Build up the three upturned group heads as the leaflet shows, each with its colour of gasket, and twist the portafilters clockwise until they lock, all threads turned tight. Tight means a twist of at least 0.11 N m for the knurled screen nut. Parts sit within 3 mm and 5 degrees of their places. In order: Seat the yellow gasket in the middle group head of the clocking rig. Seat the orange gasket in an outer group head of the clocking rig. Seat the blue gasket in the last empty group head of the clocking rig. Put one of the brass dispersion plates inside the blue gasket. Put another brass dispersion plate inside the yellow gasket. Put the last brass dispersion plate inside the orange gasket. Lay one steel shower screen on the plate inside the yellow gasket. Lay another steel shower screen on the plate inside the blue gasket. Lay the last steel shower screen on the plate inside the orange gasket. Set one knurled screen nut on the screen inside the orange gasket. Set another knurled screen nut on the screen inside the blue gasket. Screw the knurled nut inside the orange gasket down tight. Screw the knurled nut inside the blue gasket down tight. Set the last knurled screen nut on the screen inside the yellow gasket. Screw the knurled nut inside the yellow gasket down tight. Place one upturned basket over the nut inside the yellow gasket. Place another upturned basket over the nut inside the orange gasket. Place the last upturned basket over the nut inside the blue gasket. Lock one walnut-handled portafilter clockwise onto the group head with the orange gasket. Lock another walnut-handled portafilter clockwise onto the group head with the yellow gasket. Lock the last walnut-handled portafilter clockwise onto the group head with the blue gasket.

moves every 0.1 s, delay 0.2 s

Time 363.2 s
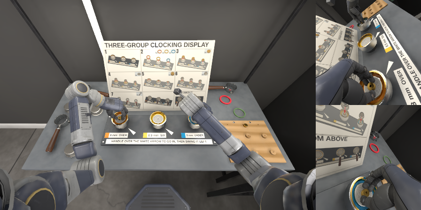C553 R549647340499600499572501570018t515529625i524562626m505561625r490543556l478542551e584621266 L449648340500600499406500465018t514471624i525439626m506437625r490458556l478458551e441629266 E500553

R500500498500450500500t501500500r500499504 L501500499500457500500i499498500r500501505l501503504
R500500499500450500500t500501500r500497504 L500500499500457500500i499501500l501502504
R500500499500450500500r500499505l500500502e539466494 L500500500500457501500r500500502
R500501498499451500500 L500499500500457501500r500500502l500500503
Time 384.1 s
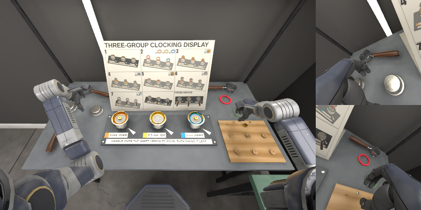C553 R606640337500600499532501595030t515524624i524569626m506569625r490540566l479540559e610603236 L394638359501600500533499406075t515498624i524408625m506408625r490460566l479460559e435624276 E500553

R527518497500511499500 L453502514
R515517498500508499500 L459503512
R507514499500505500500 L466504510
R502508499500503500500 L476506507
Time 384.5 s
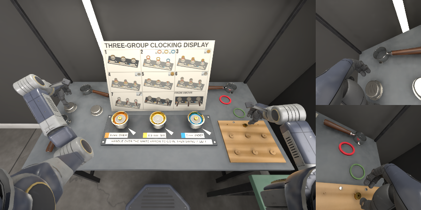C553 R618648336500600499548501588030t515524624i524569626m506569625r490540566l479540559e608606235 L373639365501600500533499406075t515498624i524408625m506408625r490460566l479460559e425615285 E500553

L486506504
R499500499 L493504501
hold
hold
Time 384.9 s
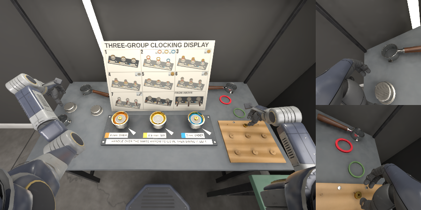C553 R619650336500600499550501586030t515524624i524569626m506569625r490540566l479540559e607607235 L366641368501600500533500406075t515498624i524408625m506408625r490460566l479460559e421612287 E500553

hold
hold
hold
L501500500
hold
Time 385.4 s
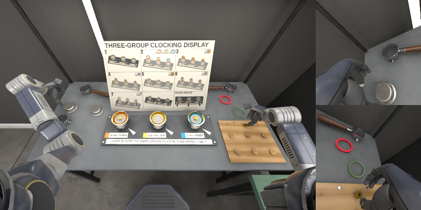C553 R619650336500600499550501586030t515524624i524569626m506569625r490540566l479540559e607607235 L365641368500600500534500406075t515498624i524408625m506408625r490460566l479460559e421612287 E500553

hold
R501504498
R501510498501500499500
R501514499
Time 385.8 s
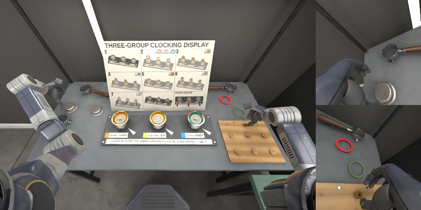C553 R619651336500600499550501587030t515524624i524569626m506569625r490540566l479540559e607608235 L366642368500600500534500406075t515498624i524408625m506408625r490460566l479460559e421612287 E500553

R500515499
R500513499e498503499
R500511499e499502500
R501508499e498502500
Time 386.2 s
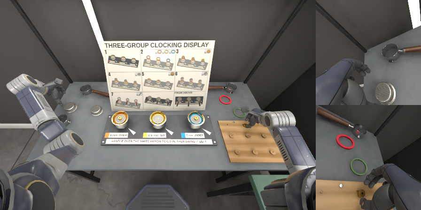C553 R619657336500600500550500587030t515524624i524569626m506569625r490540566l479540559e605610234 L366641368500600500534500406075t515498624i524408625m506408625r490460566l479460559e421612287 E500553

R500506499e498502500
R500503499e499501500
hold
hold
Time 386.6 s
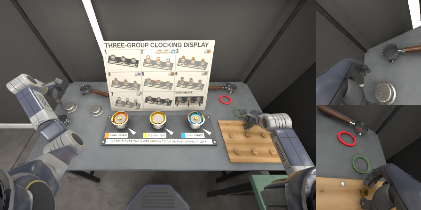C553 R619660336500600500550500587030t515524624i524569626m506569625r490540566l479540559e604610234 L366641368500600500534500406075t515498624i524408625m506408625r490460566l479460559e421612287 E500553

Rt500504500i500495500m500496500
Ri500494500
Rt500504500i500494500m500495500
Rt500504500i500494500m500495500
Ri500494500m500495500
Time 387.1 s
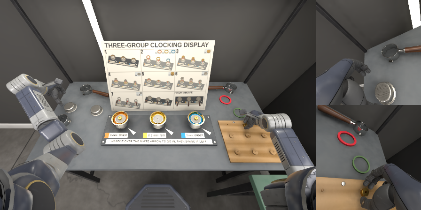C553 R619660336500600500550500587022t515528624i524564626m506565625r490540566l479540559e604611234 L366641368500600500534500406075t515498624i524408625m506408625r490460566l479460559e421612287 E500553

Rt500503500i500494499m500495500
Rt500501500i500498499m500495500
Rt500499500m500495500
Rm500495500
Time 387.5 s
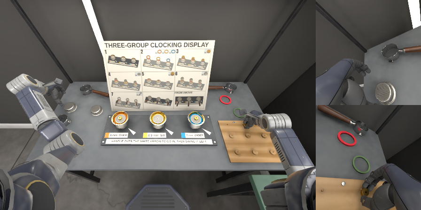C553 R619660336500600500550500587014t515530624i524559626m506559625r490540566l479540559e604611234 L366641368500600500534500406075t515498624i524408625m506408625r490460566l479460559e421612287 E500553

Rt501502500m500500499
Rt501509498i499497499m500498498r500500499l500500499
Rt501513497i499496499m500498498r500500497l500500497
Rt501510498
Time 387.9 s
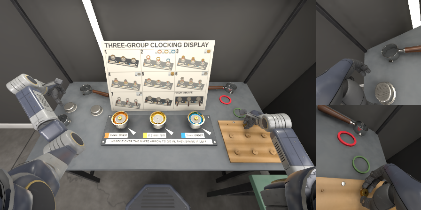C553 R619660336500600500550500587014t515530624i524559625m506557625r490540566l479540559e604611234 L366641368500600500534500406075t515498624i524408625m506408625r490460566l479460559e421612287 E500553

Rt501510498i499495499m500496499r500500497
Rt501510497i499493498m500495498r500500497l501501498
Rt501511497l501501498
Rt501512496i499492497m499494497r500500497l501501498
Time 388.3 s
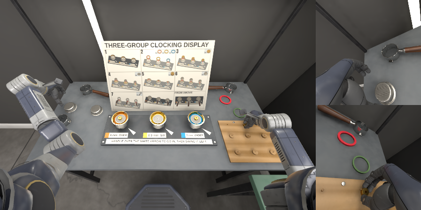C553 R620660336500600500550500587012t515532624i524559625m506557625r490540562l479540556e604611234 L366641368500600500534500406075t515498624i524408625m506408625r490460566l479460559e421612287 E500553

Rt501513496r500500497l500500498
R500498499m499493498l500500498
R500495499t501514496r500501497l500500498
R499489499501499500500l500501498
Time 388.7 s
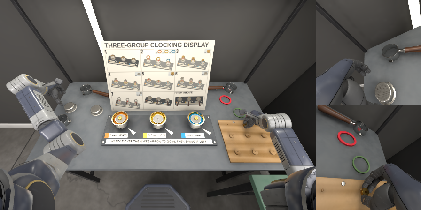C553 R619660336500600500550500586011t515532624i524558625m506557625r490540559l479541553e604610234 L366641368500600500534500406075t515498624i524408625m506408625r490460566l479460559e421612287 E500553

R498484499501497500500m500494497
R495476499500493500500i498492498r499501499
R489470499500490500500t501515495m500493496e514484500
R476468500500486500500r499502499
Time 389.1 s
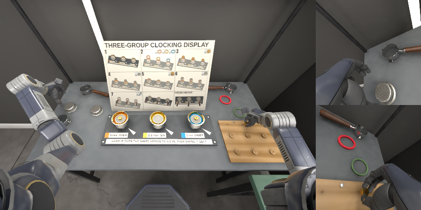C553 R618653336500600500545500589010t515532624i524558625m506556625r490541557l478542551e606608233 L366641368500600500534500406075t515498624i524408625m506408625r490460566l479460559e421612287 E500553

R464471500500483500500
R456477500500482500500t501516495i498491497
R451484501500482501500e506494509
R450491501499482501500e505495512
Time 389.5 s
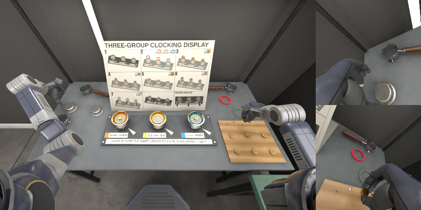C553 R604641337501600501523499597010t515532624i524558626m506557625r490543556l478542551e611603234 L366641368500600500534500406075t515498624i524408625m506408625r490460566l479460559e421612287 E500553

R449495501500482500500i498491496e503498514
R449498501500482500500e501500516
R449499500500483500500e500500519
R449499500500483501500e499500522
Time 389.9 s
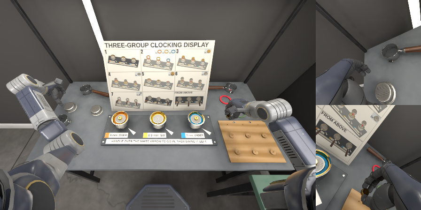C553 R582638337501600500495500600010t515532624i524558625m506556625r490543556l478542551e612602240 L366641368500600500534500406075t515498624i524408625m506408625r490460566l479460559e421612287 E500553

R449499501500482501500e499501525
R449500501500482500500e498500528
R449500500500482500500e496499531
R449499500500482501500e494499532
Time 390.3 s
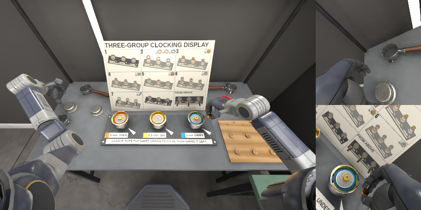C553 R559638338501600500469500595010t515532624i524558625m506556625r490543556l478542551e612602250 L366641368500600500534500406075t515498624i524408625m506408625r490460566l479460559e421612287 E500553

R449499501500483501500e491499535
R449499501501483500500e489498537
R449500501501482500500e486497537
R450500501500482501500e483496538
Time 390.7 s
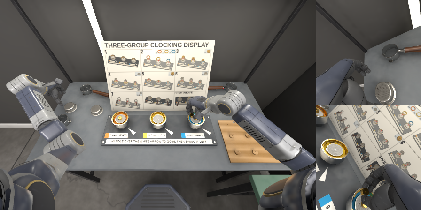C553 R536638339501600500444500583010t515532624i524558625m506556625r490543556l478542551e608601266 L366641368500600500534500406075t515498624i524408625m506408625r490460566l479460559e421612287 E500553

R451500500500483501500e480495537
R453501500500484501500e478496534
R457502501501485500500e477496531
R465504500501487500500e480497525
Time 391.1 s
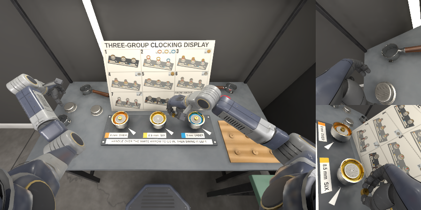C553 R514639339500600500424500565010t515532624i524558625m506556625r490543556l478542551e600599282 L366642368500600500534500406075t515498624i524408625m506408625r490460566l479460559e421612287 E500553

R472505499500490501500e483498518
R482505499500493501500
R490505499501495501500
R496503499
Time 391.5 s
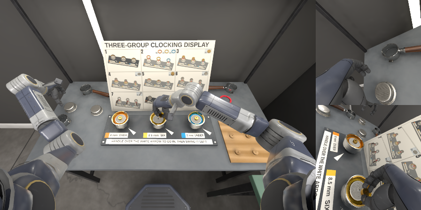C553 R501641340500600500415500552010t515532624i524558625m506556625r490543556l478542551e592598290 L366642368500600500534500406075t515498624i524408625m506408625r490460566l479460559e421612287 E500553

hold
hold
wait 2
Rt500516495m500493497
hold
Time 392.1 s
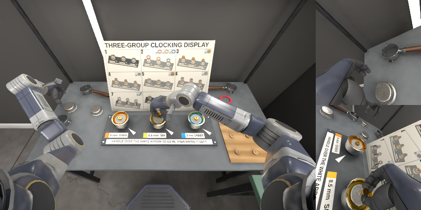C553 R500642340500600501414499550010t515532624i524558625m506556625r490543556l478542551e591598291 L366642368500600500534500406075t515498624i524408625m506408625r490460566l479460559e421612287 E500553

R501500499
hold
hold
R501499499
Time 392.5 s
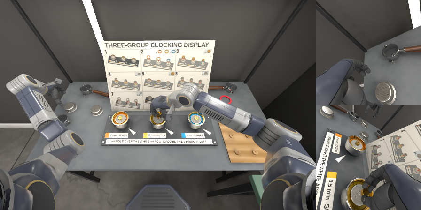C553 R500642340500600501414499550010t514532624i524558625m506557625r490543556l478542551e591599291 L366642368500600500534500406075t515498624i524408625m506408625r490460566l479460559e421612287 E500553

R501501499
R500504499499500499500
R500506499
R501506500
R501506499
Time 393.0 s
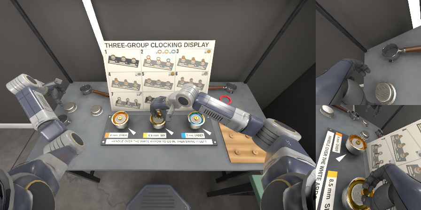C553 R500644340500600500414501550010t514532624i524558625m506557625r490543556l478542551e591599291 L366642368500600500534500406075t515498624i524408625m506408625r490460566l479460559e421612287 E500553

R501505499
R501504499
R501503499
R501503499
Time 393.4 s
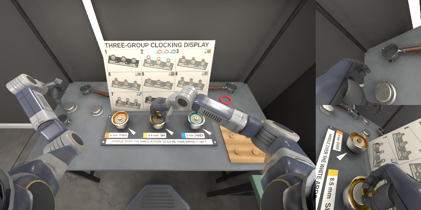C553 R500646340500600500414500550010t514532624i524558625m506557625r490543556l478542551e591600290 L366642368500600500534500406075t515498624i524408625m506408625r490460566l479460559e421612287 E500553

hold
hold
R501500499500502500500
R501500499500506500500
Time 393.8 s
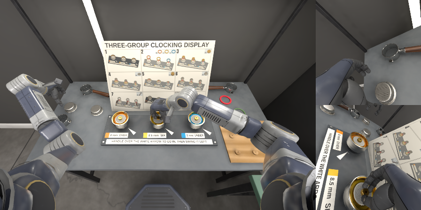C553 R500647340500600500414500550010t514532624i524558625m506557625r490543556l478542551e591600290 L366642368500600500534500406075t515498624i524408625m506408625r490460566l479460559e421612287 E500553

R501500498500517500500
R501500498500529500500t503516495i498491497
R501500498500537500500e484519493
R501500499500541500500
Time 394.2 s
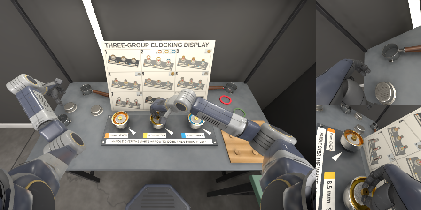C553 R500647340500600500429500571010t513532624i524558625m506557625r490543556l478542551e589605287 L366642368500600500534500406075t515498624i524408625m506408625r490460566l479460559e421612287 E500553

R501500499500543500500
R500500498500544500500e465513506
R500500499500544500500
R500500499500544500500
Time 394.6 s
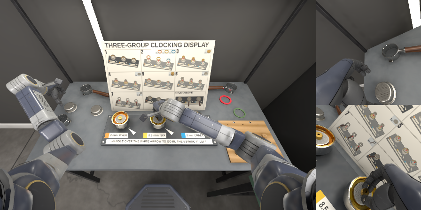C553 R500647340500600500486500599010t514532624i524558625m506557625r490543556l478542551e577612287 L366641368500600500534500406075t515498624i524408625m506408625r490460566l479460559e421612287 E500553

R500500499500544499500e458500513
R500500499500543499500
R500500499500543500500
R500500499500541500500e462493510
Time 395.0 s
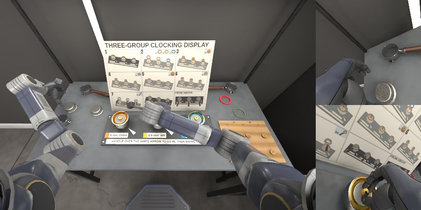C553 R500647340500600500550500587010t514532624i524558625m506557625r490543556l478542551e559614292 L366642368500600500534500406075t515498624i524408625m506408625r490460566l479460559e421612287 E500553

R500499498500525500500
R500499499499509500500
R500500499
hold
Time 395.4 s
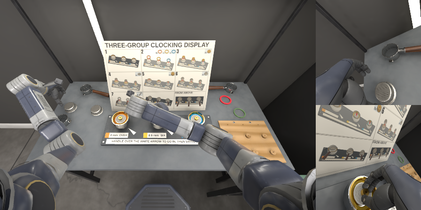C553 R500647340500600500579500561010t514532624i524558625m506557625r490543556l478542551e549612294 L366642368500600500534500406075t515498624i524408625m506408625r490460566l479460559e421612287 E500553

R500500499500499501500t502512496i499493497m500494497
R500501499t501504499i500498499m500498499
R500502499500497500500t500499500i500501500m500501500
R500502499500491500500t500498500i499502500m500502500
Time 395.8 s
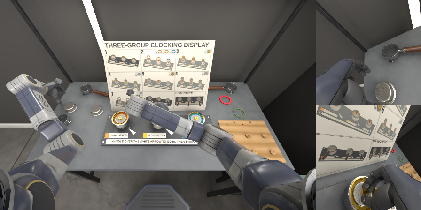C553 R500647340500600499579501561011t514532624i524558625m506557625r490543556l478542551e549612294 L366642368500600500534500406075t515498624i524408625m506408625r490460566l479460559e421612287 E500553

R500501499500484500500t500497500i499503500m500503500
R500500499500471501500t500496500i500504500m500504500
R501500499500458501500t501495500i500507500m500509500r500498504l500499502e539504492
R502500499500453500500t501498500m500509499r500499503l501498505
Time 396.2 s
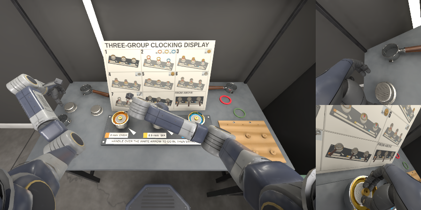C553 R500648340500600499560501580018t514529624i523561625m506561626r490543556l478542551e556613292 L366642368501600500534500406075t515498624i524408625m506408625r490460566l479460559e421612287 E500553

R502500498500452500500m500505500r500498507l500499504e544499488
R501499499500452501500m500501500
R501499499500452501500r500500504l501498503e541490491
R501499499500452500500m500499500r500500502l501498503
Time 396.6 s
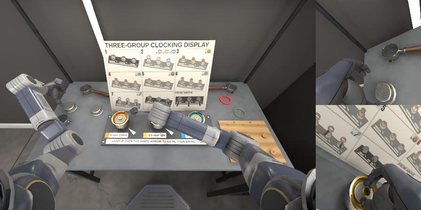C553 R500648340500600499491501600027t515526624i523567625m506569625r490540562l478540556e575613287 L366641368501600500534500406075t515498624i524408625m506408625r490460566l479460559e421612287 E500553

R501499499500452500500r500500502l501499503
R502499500500454501500r500500502e526472510
R502499500500456501500
R502499501499457501500r500500501
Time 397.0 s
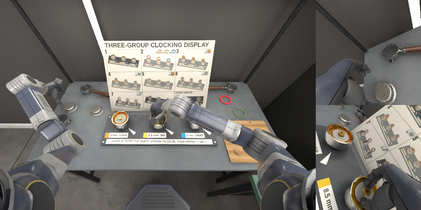C553 R499648340502600500427501569026t515526624i523567625m506568625r490540565l479539559e588604288 L366641368500600500534500406075t515498624i524408625m506408625r490460566l479460559e421612287 E500553

R501499501499458501500l500500501
R500499500500457501500
R500499499500454501500
R500499500500452500500t500504500i500496500m500495500
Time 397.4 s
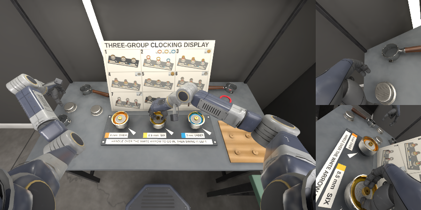C553 R500648340501600500401501510026t515526624i523567625m506568625r490541566l479539560e588596295 L366641368500600500534500406075t515498624i524408625m506408625r490460566l479460559e421612287 E500553

R500499500500450500500
R500498499500457500500t500504500m500495500e463484524
R500498499500470501500t500504500i500496500m500495500
R501499499500482500500i500496500m500495500
